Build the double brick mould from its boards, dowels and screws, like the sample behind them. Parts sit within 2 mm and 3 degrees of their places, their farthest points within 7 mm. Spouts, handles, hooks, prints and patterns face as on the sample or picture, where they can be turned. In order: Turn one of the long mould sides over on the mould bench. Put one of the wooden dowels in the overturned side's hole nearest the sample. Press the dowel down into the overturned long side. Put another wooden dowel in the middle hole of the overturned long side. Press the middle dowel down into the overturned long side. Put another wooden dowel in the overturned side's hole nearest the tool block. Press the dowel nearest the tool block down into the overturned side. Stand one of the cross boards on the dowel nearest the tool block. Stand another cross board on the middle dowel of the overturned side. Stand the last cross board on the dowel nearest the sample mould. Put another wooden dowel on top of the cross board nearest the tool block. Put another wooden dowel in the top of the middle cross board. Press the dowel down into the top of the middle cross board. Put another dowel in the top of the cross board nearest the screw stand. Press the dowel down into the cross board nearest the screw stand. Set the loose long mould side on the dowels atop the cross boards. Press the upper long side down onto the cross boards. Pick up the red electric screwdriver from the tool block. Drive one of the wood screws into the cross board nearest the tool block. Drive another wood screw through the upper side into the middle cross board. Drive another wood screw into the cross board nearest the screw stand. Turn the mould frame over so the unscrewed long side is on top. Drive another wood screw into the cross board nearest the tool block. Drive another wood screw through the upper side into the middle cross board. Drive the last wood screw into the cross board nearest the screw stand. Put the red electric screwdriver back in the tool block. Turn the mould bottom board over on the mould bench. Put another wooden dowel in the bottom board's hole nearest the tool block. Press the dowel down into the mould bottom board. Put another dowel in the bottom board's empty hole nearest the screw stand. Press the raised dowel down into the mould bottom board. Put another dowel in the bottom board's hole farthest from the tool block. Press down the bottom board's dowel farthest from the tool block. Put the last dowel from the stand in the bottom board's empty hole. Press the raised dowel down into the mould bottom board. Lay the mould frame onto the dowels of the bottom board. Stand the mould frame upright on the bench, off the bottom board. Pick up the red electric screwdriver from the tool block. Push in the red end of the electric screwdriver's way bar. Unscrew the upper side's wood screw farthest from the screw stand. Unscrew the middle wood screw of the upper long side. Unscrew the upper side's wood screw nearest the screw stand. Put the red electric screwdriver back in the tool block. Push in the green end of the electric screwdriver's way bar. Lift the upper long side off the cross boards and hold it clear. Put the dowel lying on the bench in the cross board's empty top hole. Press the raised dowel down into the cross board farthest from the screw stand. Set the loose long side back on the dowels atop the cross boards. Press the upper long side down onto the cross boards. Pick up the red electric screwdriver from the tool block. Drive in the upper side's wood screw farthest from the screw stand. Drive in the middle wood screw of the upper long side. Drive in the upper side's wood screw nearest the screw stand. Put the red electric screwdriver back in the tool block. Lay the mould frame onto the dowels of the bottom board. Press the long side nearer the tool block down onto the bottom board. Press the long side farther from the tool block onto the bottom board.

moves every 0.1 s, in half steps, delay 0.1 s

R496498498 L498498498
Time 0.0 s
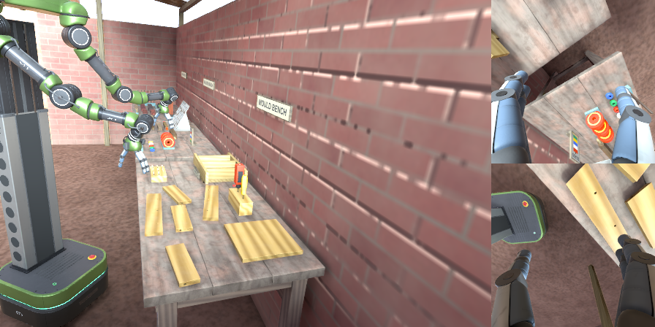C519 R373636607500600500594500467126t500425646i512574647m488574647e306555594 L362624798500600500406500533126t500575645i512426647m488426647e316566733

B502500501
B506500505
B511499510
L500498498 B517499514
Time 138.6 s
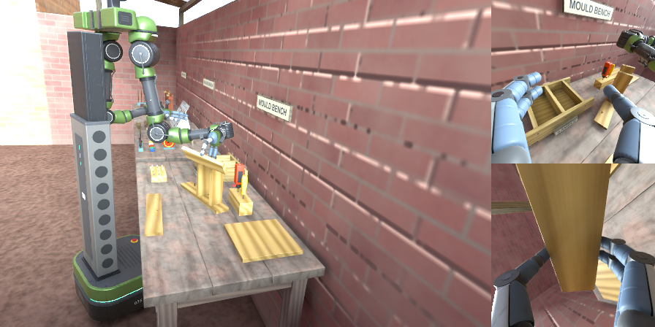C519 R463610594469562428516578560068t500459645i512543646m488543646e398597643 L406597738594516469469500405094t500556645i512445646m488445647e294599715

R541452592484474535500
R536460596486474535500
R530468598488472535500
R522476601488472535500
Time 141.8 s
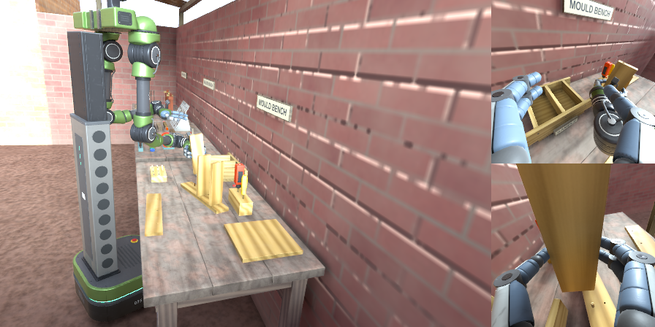C519 R441633675549514414413513452068t500458645i512543646m488543646e377599636 L406597738594516469469500405094t500556645i512445646m488445647e295599715

R453562487491476521500
R465568488493482516500
R481552491
hold
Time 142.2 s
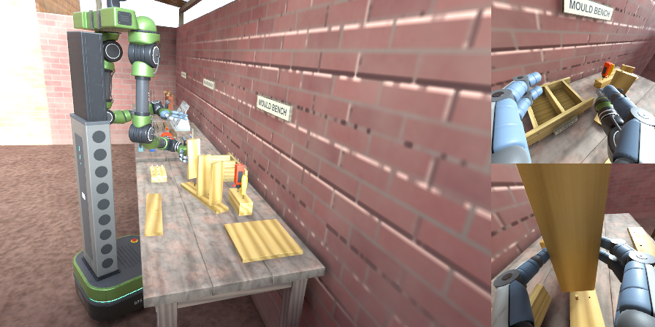C519 R435642674558516420419502442068t500458645i512543646m488543646e377599630 L405597737594516469469500405094t500556645i512445646m488445647e294599715

R496506498500500502500
R498500500
hold
hold
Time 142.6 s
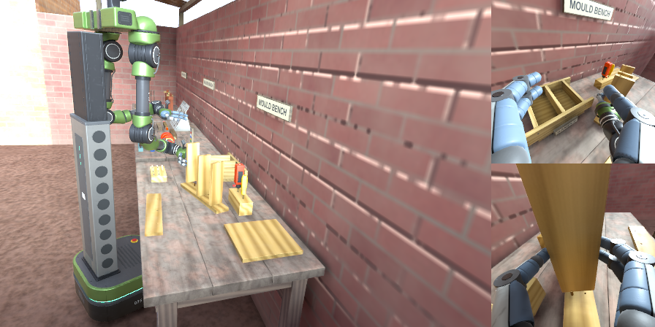C519 R434646673558517421419500441068t500458645i512543646m488543646e377599630 L406597738594516469469500405094t500556645i512445646m488445647e295599715

R498504498
R498512498
R498516498
R498514498
R498512498
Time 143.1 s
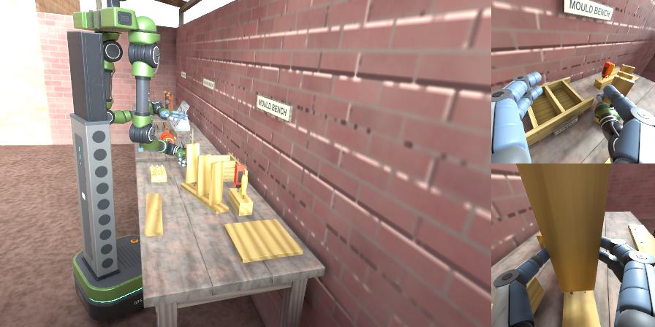C519 R434648673558517420419500441068t500458645i512543646m488543646e377599631 L406597738594516469469500405094t500556645i512445646m488445647e295599715

R498510500
R498512500
R498512500
R498514498
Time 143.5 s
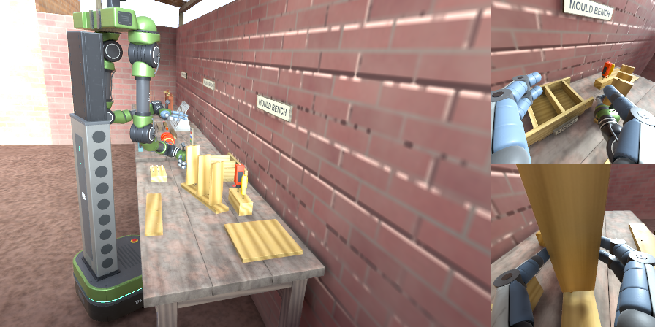C519 R434650673558517420419500441068t500458645i512543646m488543646e377599632 L406597738594516469469500405094t500556645i512445646m488445647e295599715

R498514498
R498516498
R498518500
R498518500
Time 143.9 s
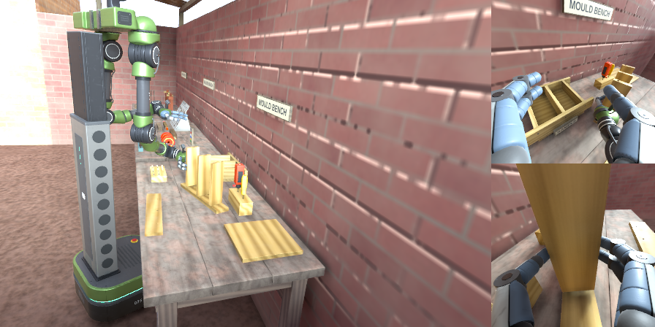C519 R434652673558517420419500441068t500458645i512543646m488543646e377599634 L406597738594516469469500405094t500556645i512445646m488445647e295599715

R498520500
R498520500
R498520500
hold
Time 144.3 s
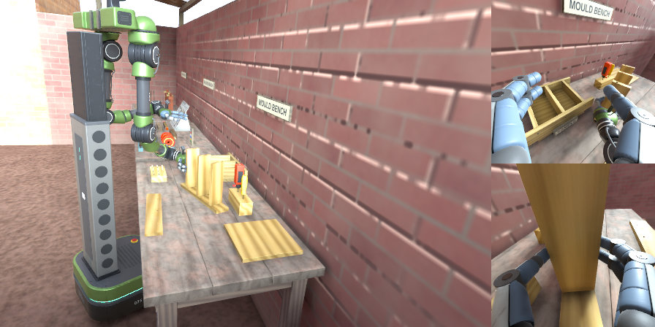C519 R434655673558516420419500441068t500458645i512543646m488543646e378599635 L405597738594516469469500405094t500556645i512445646m488445647e295599715

hold
R500502498
R498490498
R498488498
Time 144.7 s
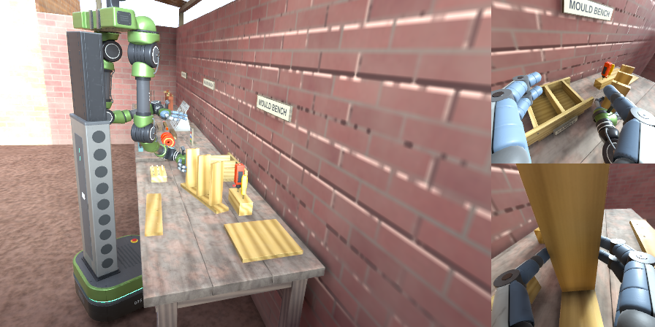C519 R434655673558516420419500441068t500458645i512543646m488543646e378599636 L405597738594516469469500405094t500556645i512445646m488445647e295599715

R498490500
hold
hold
hold
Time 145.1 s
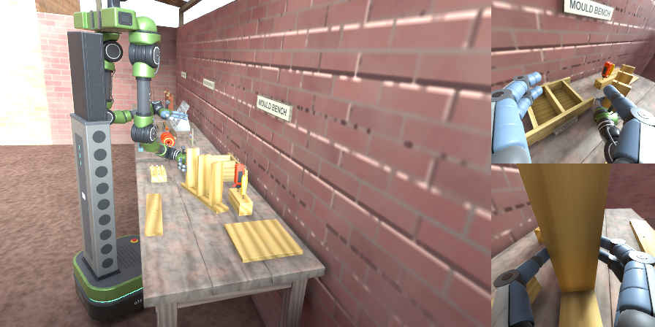C519 R434654673558517420419500441068t500458645i512543646m488543646e378599634 L406597738594516469469500405094t500556645i512445646m488445647e295599715

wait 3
R498498498
hold
hold
Rt500528494i500476497m500476497 Lt500496500i500505500m500504500
Rt500510499i500492500m500492500 Lt500488500i500513500m500512500
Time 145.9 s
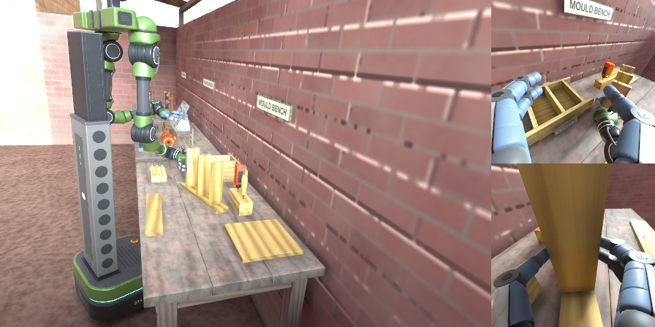C519 R434654673558517420419500441068t500458645i512543646m488543646e378599634 L406597738594516469469500405094t500556645i512445646m488445647e294599715

Rt500499500i500501500m500501500 Lt500488500m500512500
Rt500498500i500502500m500502500 Lt500488500i500513500m500512500
Rt500497500i500503500m500503500 Lt500488500i500512500m500512500
Rt500496500i500504500m500504500 Lt500488500i500512500m500512500
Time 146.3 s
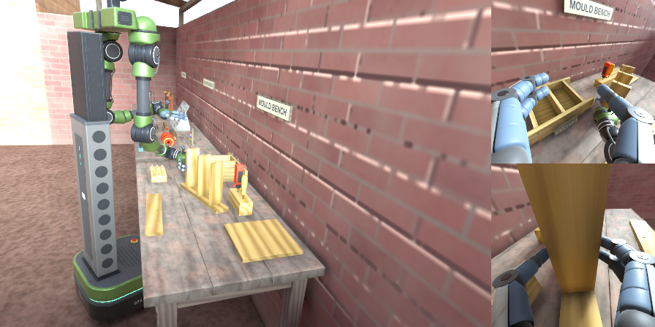C519 R434654673558517420419500441072t500456645i512545647m488545647e378599634 L406597738594516469469500405071t500544645i512457646m488456647e294599715

Rt500486500i500511500m500511500 Lt500488500i500512500m500512500
Rt500488501i500508500m500508500 Lt500488500i500512500m500512500
Rt500492501 Lt500488500i500512500m500512500
Rt500498500 Lt500488500i500512500m500512500
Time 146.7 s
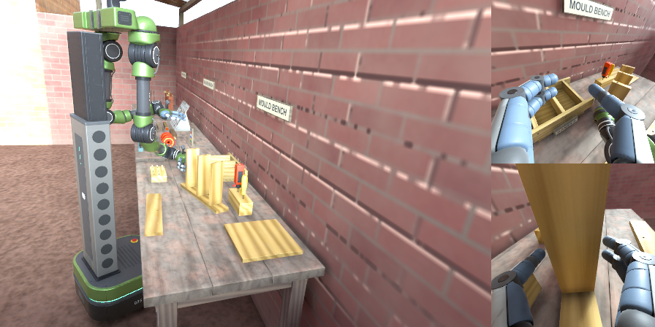C519 R434654673558517420419500441091t500446645i512554647m488554647e378599634 L406597738594516469469500405043t500530646i512471646m488470647e295599715

Lt500488500i500511500m500512500
Lt500497500i500502500m500502500
Lt500491497i500507498m500508498
Lt500496500i500503500m500504500
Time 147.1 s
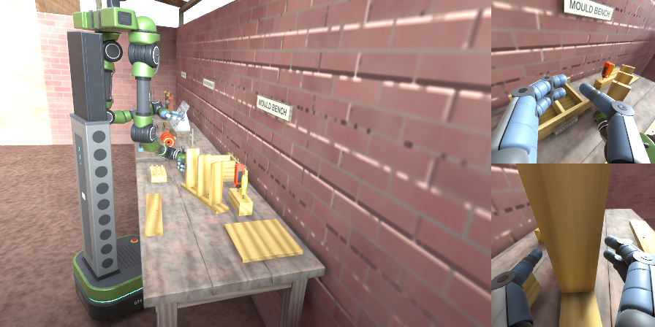C519 R434654673558517420419500441094t500444645i512555647m488555647e378599634 L406597738594516469469500405018t500517646i512483646m488482647e295599715

Li500504500m500505500
Li500503501m500503501
Lt500494497i500505498m500505498
Lt500482491i500514495m500514494
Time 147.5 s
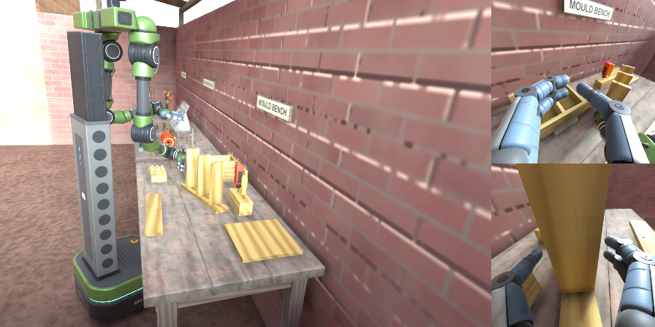C519 R434654673558517420419500441094t500444645i512555647m488555647e378599634 L406597738594516469469500405011t500514645i512486646m488486647e295599715

Lt500501500i500501500m500501500
Lt500505503m500497502
R496500502 Li500494503
R487496517
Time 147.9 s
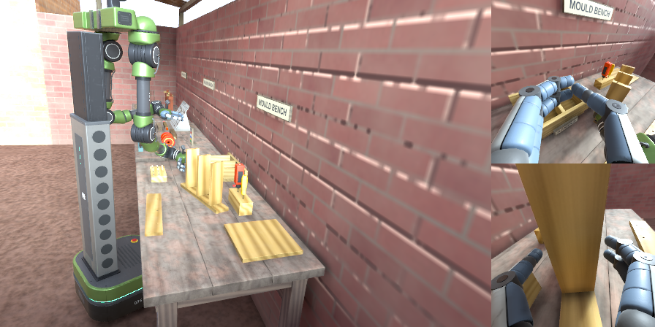C519 R434654673558517420419500441094t500444645i512555647m488555647e378599634 L406597738594516469469500405001t500509643i512491645m488491645e295599715

R478490533
R487476549504504500500 Lt500501500
R509460554508512500500 L496502500500500502500
R547442547512522497500 L492514498503496516500
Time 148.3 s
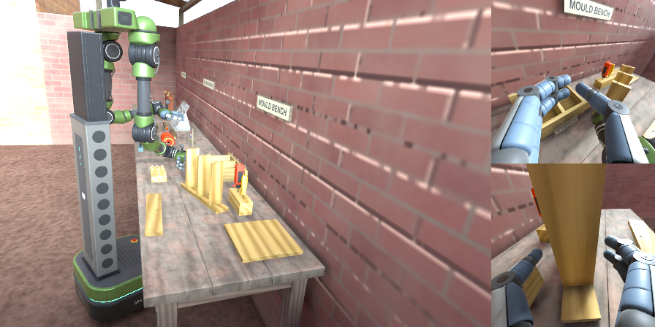C519 R431652679557518420419500442094t500444645i512555647m488555647e378600640 L406597738594516469469500405008t500513645i512488647m488488647e295599715

R578430537516530497500 L488528499504492530500
R602422526520534497500 L484540497504490540500
R609420516522536495500 L480546495505490544500
R611420506522536493500 L476550493507490546500
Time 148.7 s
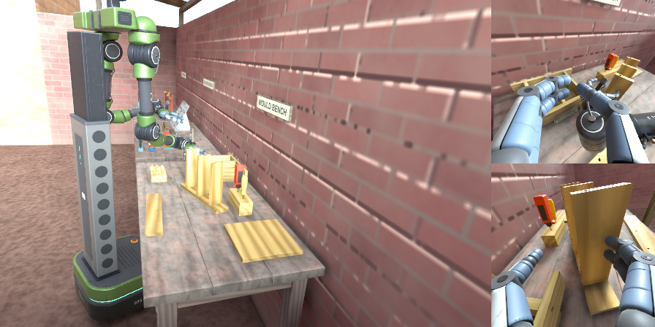C519 R442642685545524414411505455094t500444645i512555647m488555647e380599647 L404602738592530473472497404008t500513645i512488647m488488647e293598714

R610422498521538491500 L474554494507490546500
R607426486521538489500 L469556492507490546500
R605430476521538489500 L465560490507490546500
R598436466521536489500 L461562488507490546500
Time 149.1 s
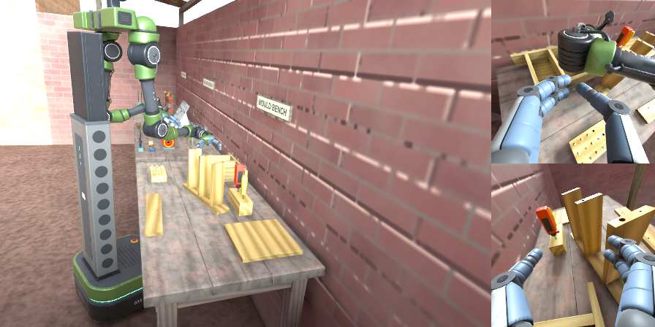C519 R461629686525534409403514479095t500444645i512557646m488555647e388598658 L399612737581554480479494402008t500513645i512488647m488488647e291598713

R594438458519538487500 L457566486507490546500
R589442449519538485500 L453568485505490546500
R585446439517538483500 L451570483505490546500
R582452429517538483500 L447574483505490546500
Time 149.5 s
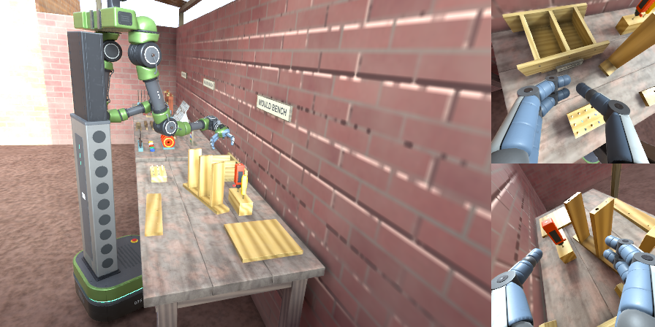C519 R478618679506544411403523504094t500444645i512555647m488555647e399594665 L392624735564575486487493401008t500513645i512488647m488488647e288598713

R578456421517538483500 L443578481507490546500
R573460412515538481500 L439582480507490546500
R565466408513536481500 L437584478507490546500
R544476431509526485500 L430588476507490546500
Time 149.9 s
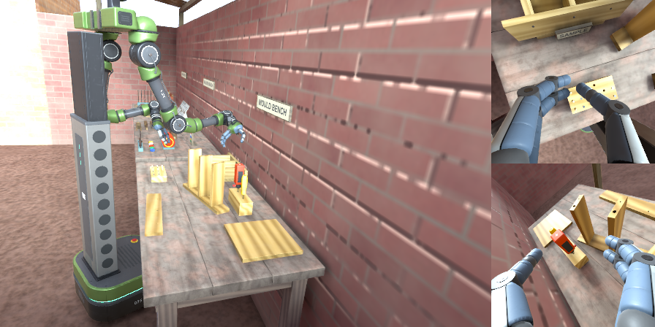C519 R491611666491554416409531529094t500444645i512555647m488555647e411590666 L382638733542591493495494400008t500513645i512488647m488488647e284597713

L428590476507490546500
L424592474507490546500
L426592476504490542500
L441590481504492532500
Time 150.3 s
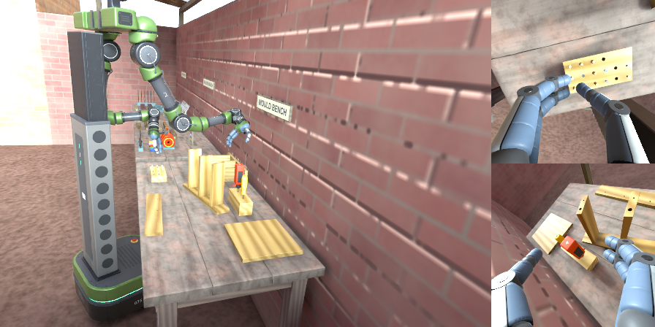C519 R497608658485558420416535541094t500444645i512555647m488555647e417588665 L368656728512599499503498400008t500513645i512488647m488488647e280596714

R498498500 L461582488503496520500
L482554493501498510500
hold
L498506498
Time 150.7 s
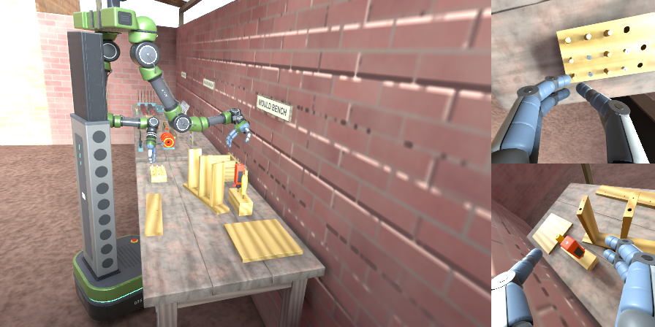C519 R497608658485558420415535541094t500444645i512555647m488555647e417588665 L361668726500600500506500400008t500513645i512488647m488488647e280596715

hold
hold
L498506500
L498512500500500498500
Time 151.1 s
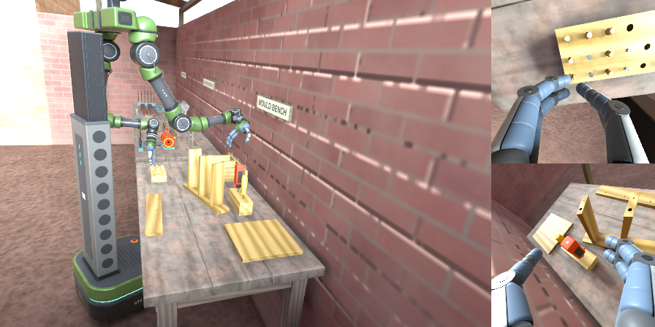C519 R497608658485558420415535541094t500444645i512555647m488555647e417588665 L361669726500600500507500400008t500513645i512488647m488488647e281596715

L500516500
L500518498
L500516498
L498516498
